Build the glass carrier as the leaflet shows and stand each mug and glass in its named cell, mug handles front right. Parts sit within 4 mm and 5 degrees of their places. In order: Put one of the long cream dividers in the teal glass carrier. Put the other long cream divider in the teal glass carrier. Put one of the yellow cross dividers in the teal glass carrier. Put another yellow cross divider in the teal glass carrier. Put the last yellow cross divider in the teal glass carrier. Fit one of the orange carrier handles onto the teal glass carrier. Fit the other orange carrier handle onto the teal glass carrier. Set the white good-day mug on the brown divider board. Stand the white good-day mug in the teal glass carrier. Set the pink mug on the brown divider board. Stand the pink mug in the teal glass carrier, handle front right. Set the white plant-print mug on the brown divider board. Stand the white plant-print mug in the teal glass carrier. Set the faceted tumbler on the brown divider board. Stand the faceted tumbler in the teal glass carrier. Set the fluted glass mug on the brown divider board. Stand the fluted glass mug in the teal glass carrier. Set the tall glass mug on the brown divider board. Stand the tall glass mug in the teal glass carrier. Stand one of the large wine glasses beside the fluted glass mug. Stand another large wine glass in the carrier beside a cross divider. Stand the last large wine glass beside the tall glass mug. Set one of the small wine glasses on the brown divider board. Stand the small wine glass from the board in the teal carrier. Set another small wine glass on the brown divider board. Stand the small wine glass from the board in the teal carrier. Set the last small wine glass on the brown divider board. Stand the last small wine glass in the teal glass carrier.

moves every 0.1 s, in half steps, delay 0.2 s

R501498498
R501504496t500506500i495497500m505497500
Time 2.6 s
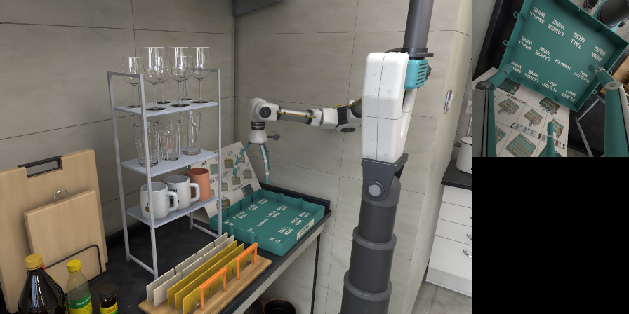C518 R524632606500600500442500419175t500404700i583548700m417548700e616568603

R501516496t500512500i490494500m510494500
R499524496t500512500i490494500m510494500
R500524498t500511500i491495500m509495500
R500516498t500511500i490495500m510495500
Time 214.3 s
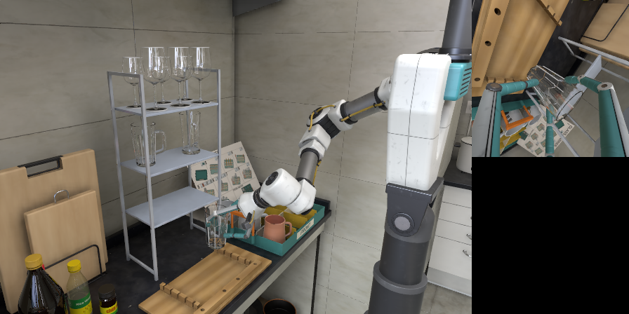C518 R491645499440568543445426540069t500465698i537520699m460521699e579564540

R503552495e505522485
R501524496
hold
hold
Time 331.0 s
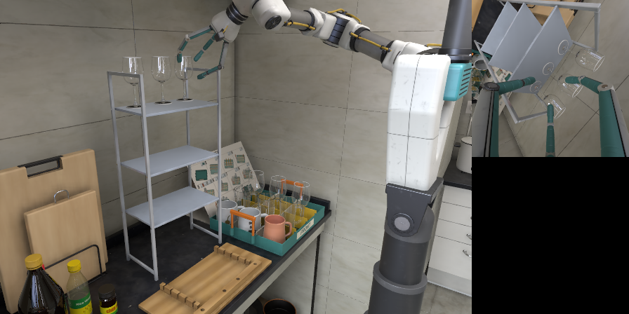C518 R466513529434565539444424533075t500456700i538522700m462522700e585485554

hold
hold
hold
hold
hold
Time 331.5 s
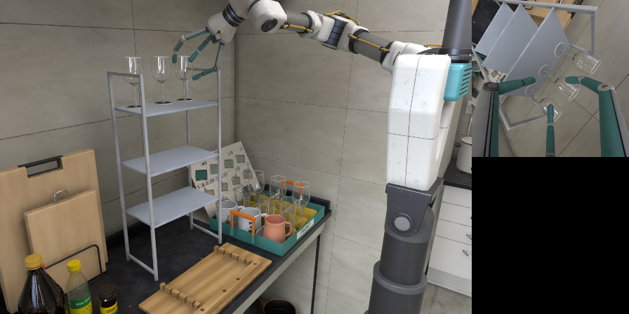C518 R465513529433564538445423532075t500456700i538522700m462522700e584486554

R503500495
hold
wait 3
R484494492
R467492489500502498500
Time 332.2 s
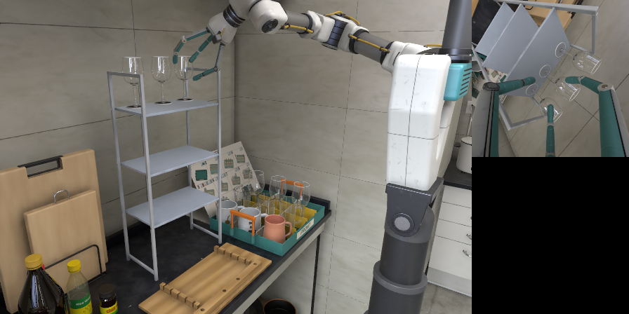C518 R465513529433564538445423532075t500456700i538522700m462522700e585486555

R451496503
R447502521
R448508539e484512493
R448510543e484512493
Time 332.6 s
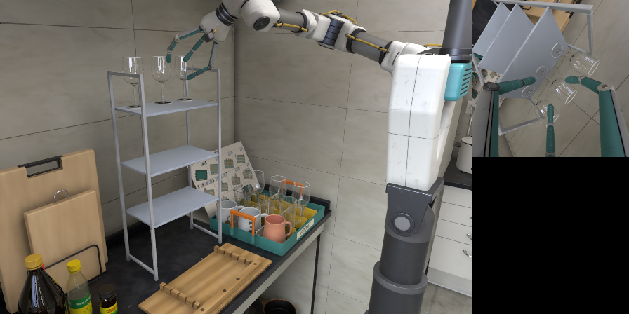C518 R457513531435565539444424533075t500456700i538522700m462522700e580486551

R452508540
R456508531
R460506524
R464508521502500501500
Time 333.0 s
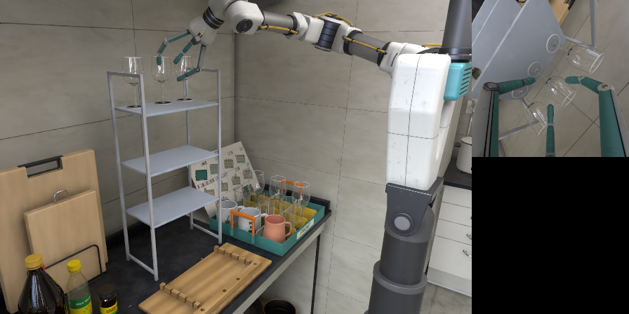C518 R448515538435565539444424533075t500456700i538522700m462522700e576488549

R467506518
R472504513
R481500507
hold
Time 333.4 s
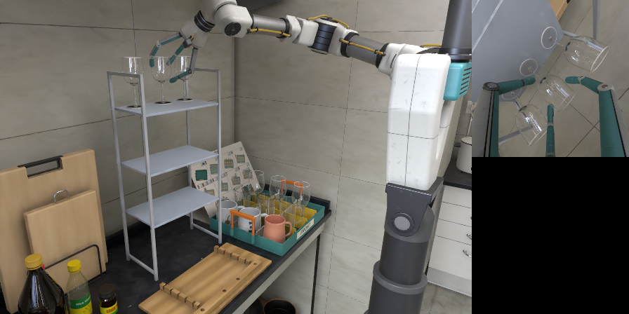C518 R442517542434565539444424533075t500456700i538522700m462522700e573490547

hold
Rt500503500i497499500m502498500
Rt500505500i495497500m504497500
Rt500505500m504497500
Rt500505500i495497500m505498500
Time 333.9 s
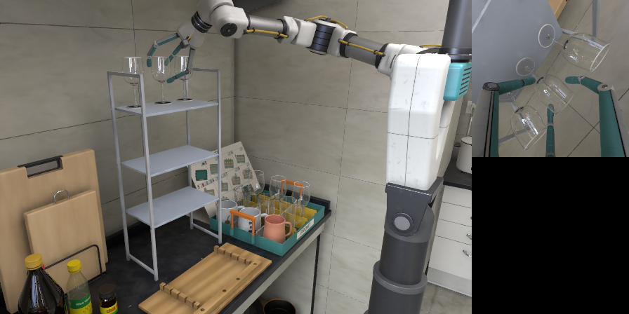C518 R442517542434564539445423532072t500458700i537521700m463521700e572490547

Rt500505500i495497500m505498500
R501498496t500499500i499500500m501500500
Rt500504499i494497498m506496498
Rt500509498i488493497m511493497
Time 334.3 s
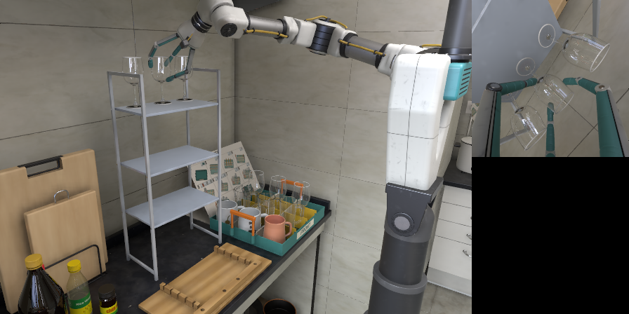C518 R442517542434564539445423533064t500461700i533519700m466520700e572490547

Rt500512497i485491496m515491496
Rt500511498m515492497
hold
Ri485492497
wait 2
R504490493
R511482487
R523480476e514484505
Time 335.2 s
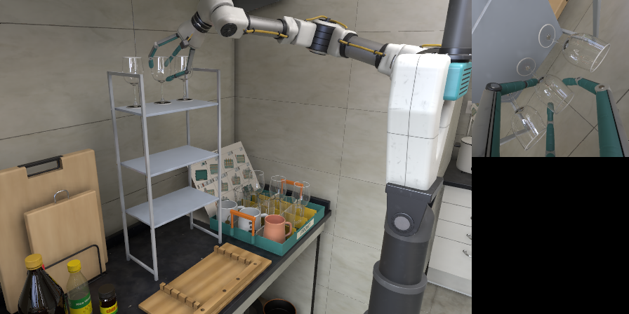C518 R442517542434564539444423533061t500464699i532518699m467519699e572490547

R535482467
R542486459
R547488456
R555490446
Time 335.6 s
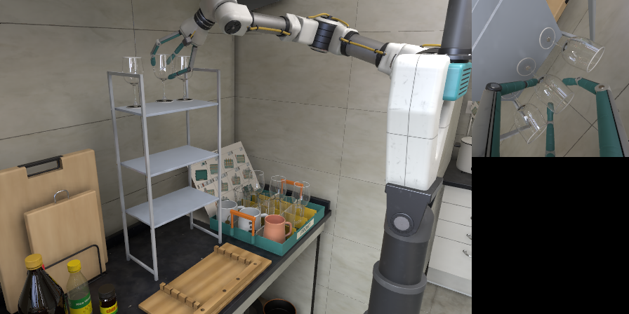C518 R446514539434564539445423532061t500463699i531518699m467518699e575488548

R563488438
R570488432e523484511
R572488430e520480508
R572490430e520478506
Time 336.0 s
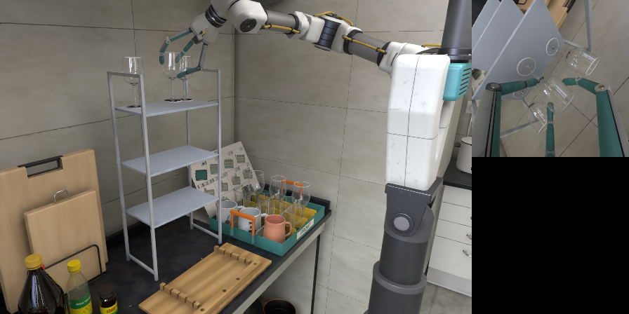C518 R458513528434564539445423532061t500463699i531518699m467518699e579486550

R572492430
R574494429
R576500429
R569528436500500498500
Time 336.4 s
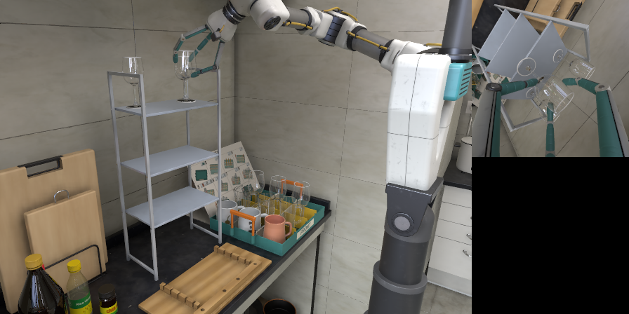C518 R469511518434564539445423532061t500463699i531518699m467518699e582482551

R557558447e504514509
R539592464499500496500
R522614478
R513626487499500496500
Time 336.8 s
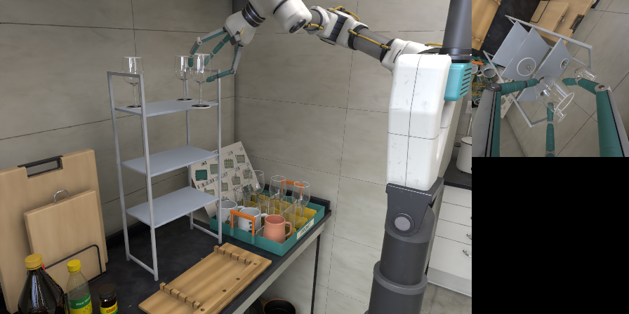C518 R480518508434564539445423532061t500463699i531518699m467518699e582484552

R510630489497500497500e492570516
R510628489e493568514
R512628489499500496500e493568512
R512628489499498496500e491574506
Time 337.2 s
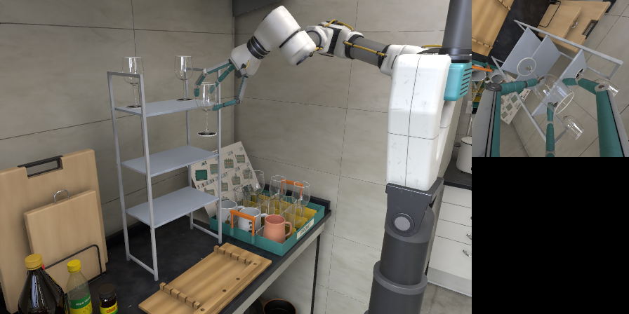C518 R483543506435566538443425533061t500463699i531518699m467518699e579496554

R510630489i485493497m515494498e493578506
R510630489e495580505
R512630489500500498500
R512628489e495578497
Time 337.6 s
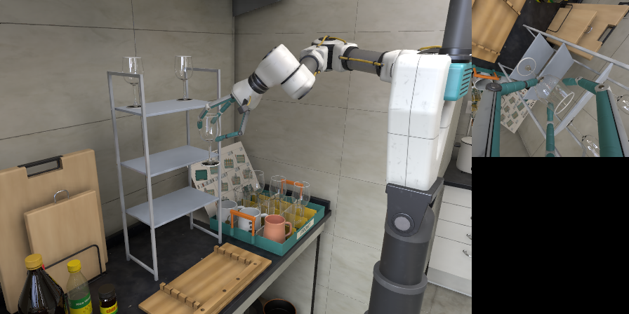C518 R485563505436567538442426533061t500464699i531518699m467519699e577509555

R510628489500500498500e500578498
R510628489498498499500e501576494
R512630489497498497500e502578491
R512628489e504574491
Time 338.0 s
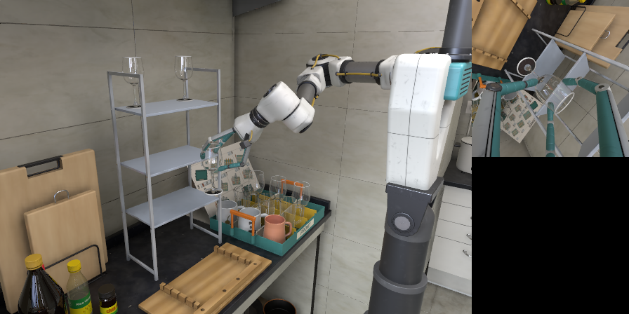C518 R486587504437568538441427534061t500464699i531518699m467519700e576523554

R512628489e503576485
R510628489500500498500e505576485
R510628491e506574482
R510628491499498496500i484494497m515493497e508572480
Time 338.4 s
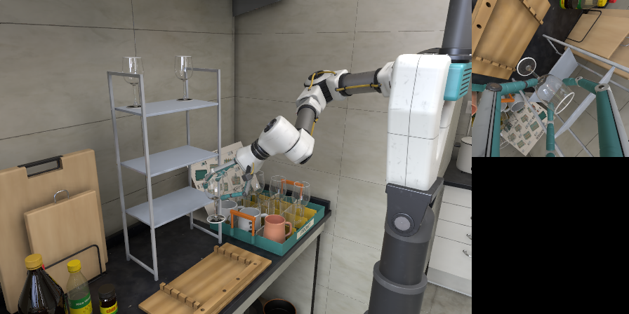C518 R488610502438569537440428534061t500464699i531518699m467519700e576537551

R510628491e507570478
R508620492e507566476
R506608492e509562477
R503580495e519558483
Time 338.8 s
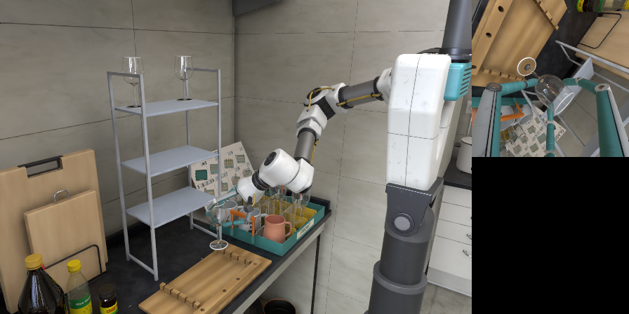C518 R490633501439571536438429534061t500464699i531519699m467519700e576549546

R503554497e526554488
R501526498e523536494
hold
hold
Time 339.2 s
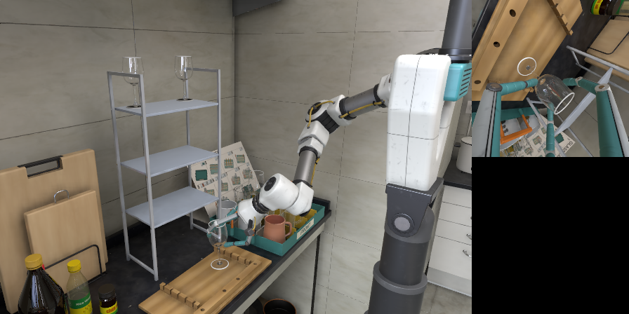C518 R490647501439571536438429534060t500464699i531519699m467519700e580559543

hold
hold
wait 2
R500496500
hold
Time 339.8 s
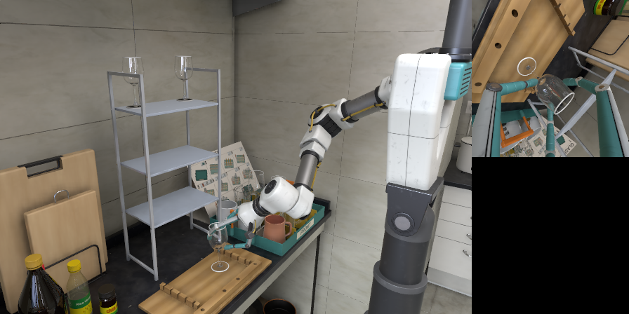C518 R490648501439571536438429534060t500464699i531519699m467519700e580560543

Rt500509499i485492497m516494497
hold
hold
R501512496503500505500
R499526494507500511500
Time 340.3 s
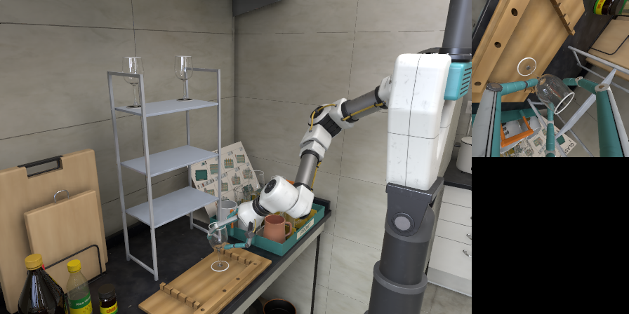C518 R490648501439571536438429534061t500464699i532518699m467519700e580559544

R501532494
R499524494506500507500
R499512496i484494496m516493496
hold
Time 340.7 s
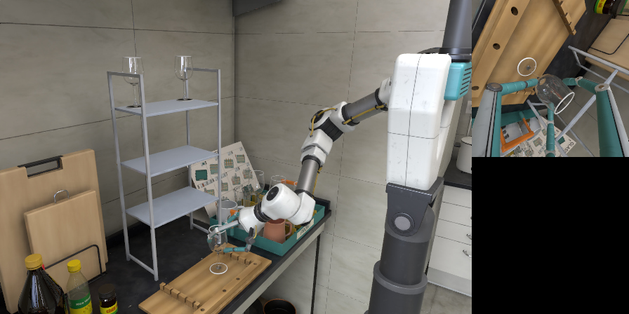C518 R490652501436567538441426532061t500464699i532518699m468519700e581564541

hold
hold
R500500498
Rt500504500i492496499m508496499
Rt500499500i500499500m501500500
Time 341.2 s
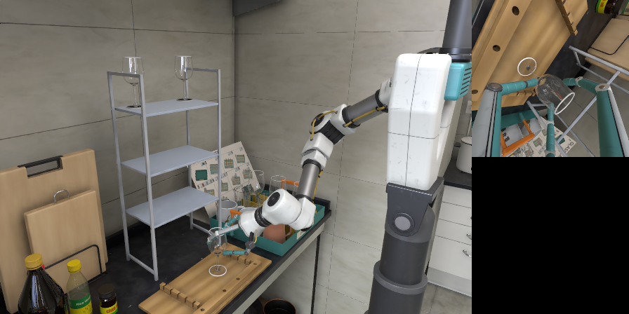C518 R490653501435566538442425531061t500464699i531519699m467519699e581565540

Ri501500500m499500500
Rt500498500i501501500m499501500
Rt500498500i502501500m499501500
Rt500497500i502501500m498501500
Rt500492500i507503500m494503500
Ri506503500
hold
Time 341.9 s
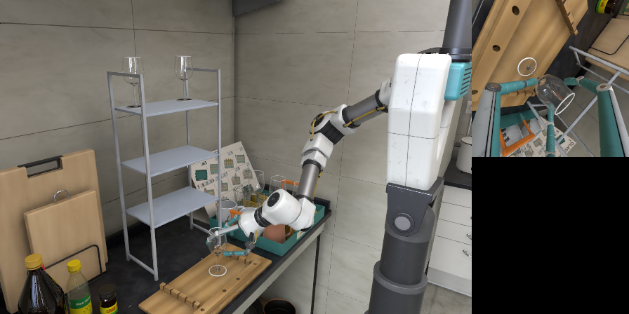C518 R490653501435566538442425531068t500460699i535520699m464521700e581565540

Rm499500500
R503488495500500498500
R509472494497500497500e499482515
R509456494494502491500e495466522
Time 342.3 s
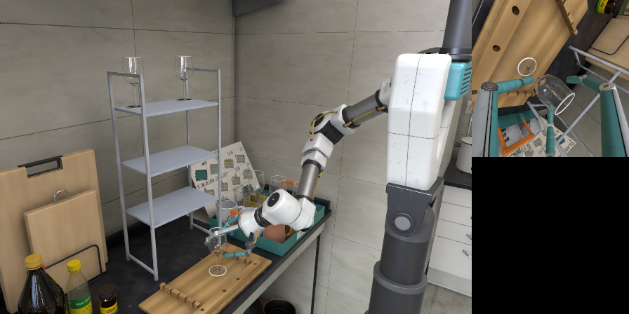C518 R490653501435566538442425531079t500454699i540523699m459523700e581565540

R501446498485506481500e490450527
R494442499479510470500e486440528
R488442501475510465500e483436525
R488448501475510463500t500501500i499499500m501500500e480436519
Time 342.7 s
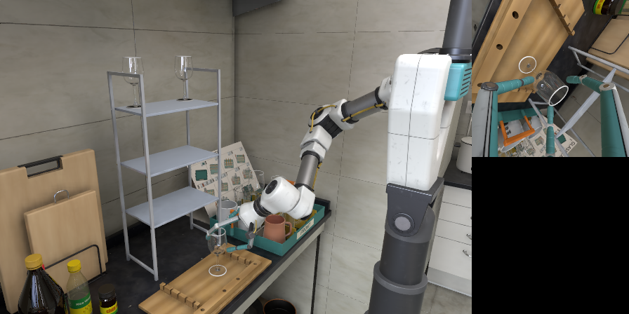C518 R491645500446577533434436540080t500454699i540523699m459523700e579557544

R488452503475510465500t500505500i493496500m507496500e479438515
R488460503473510465500t500502500i498499500m502499500
R486468503473510465500t500503500i497498500m503498500
R487476505473510463500t500500501i502501500m499501500
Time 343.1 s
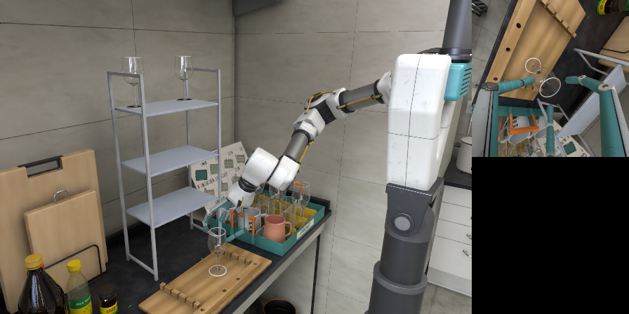C518 R490638501463589525427455551071t500457699i536521699m464521700e576547547

R487484505473510463500
R487488507473510463500t500499500i501501500
R487492507473510465500
R489498505479508470500e472486478
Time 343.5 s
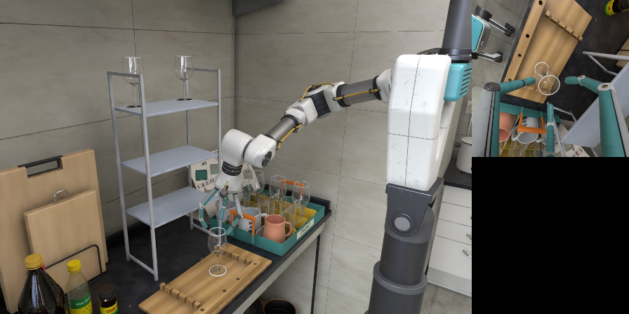C518 R489636501487599509423485562073t500457700i537521699m463522700e572542546

R494508501485506479500
R498512499
hold
R501502498500500498500
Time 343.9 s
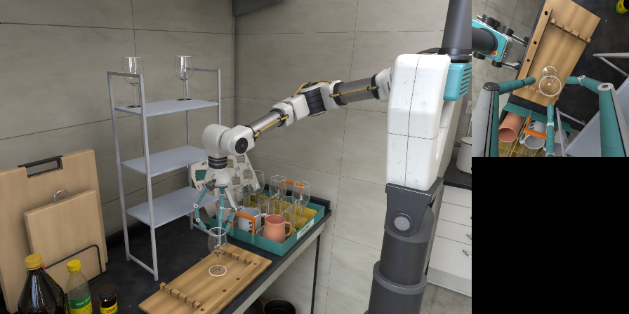C518 R489637502499600500424500565073t500457699i537521699m463522700e568540543

hold
hold
hold
R501510498
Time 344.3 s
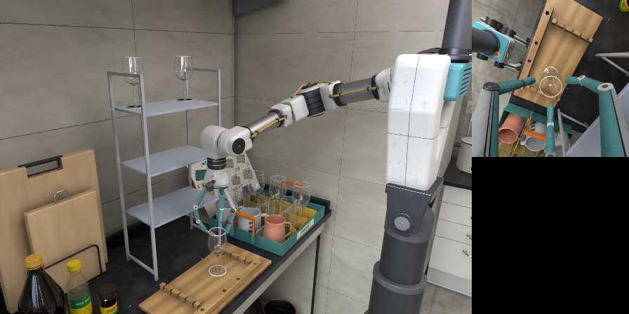C518 R489638502500600500424500565073t500457699i537521699m463522700e568541542

R500522498500498502500
R500536498
R500540498
R501536498
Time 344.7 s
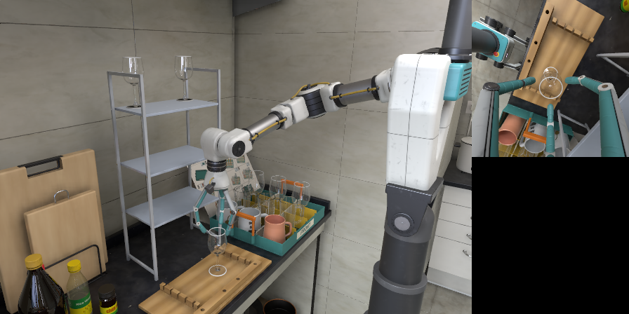C518 R489641502500600500424500565073t500457699i537521699m463522700e568543542

R501526496
R500512498
R500504498
hold
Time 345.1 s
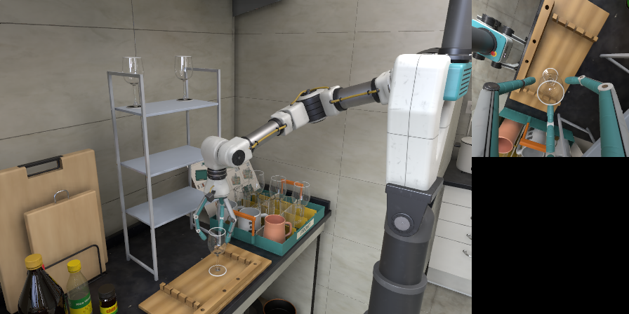C518 R488647502500600500424500565073t500457699i537521699m463522700e568546540

Rt500503500i498499500m502498500
Rt500505500i496498500m504497500
Rt500505500m504497500
Rt500505500i496497500m505498500
R501498498t500505500i496497500m505498500
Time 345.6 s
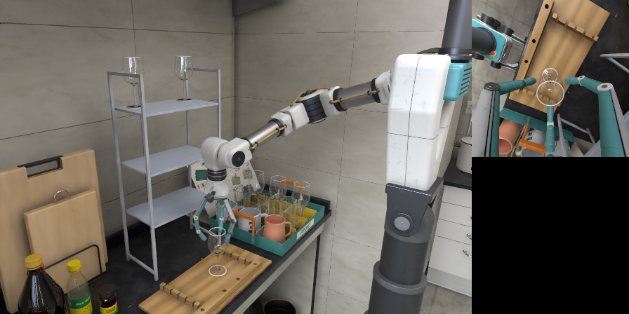C518 R488647502499600500424500565065t500461700i534520699m466519700e568546540

Rt500505500i496498500m505498500
Rt500505500i496498500m504497500
Rt500505500i496498500m500499500
Rt500502499i498498499m503498499
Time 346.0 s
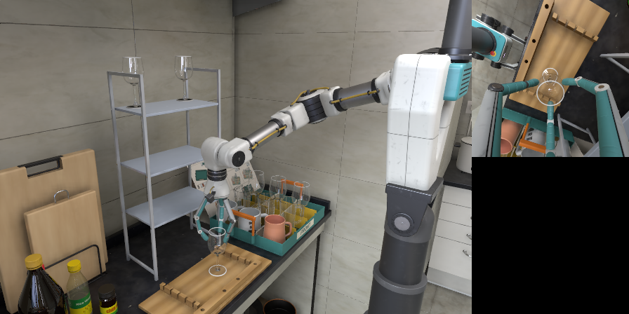C518 R489647502499600500424500565056t500467700i530517699m470518700e568546540

Rt500506498i492495498m509494497
Rt500510497i487492497m515491496
Rt500511498i486492497m515491497
hold
hold
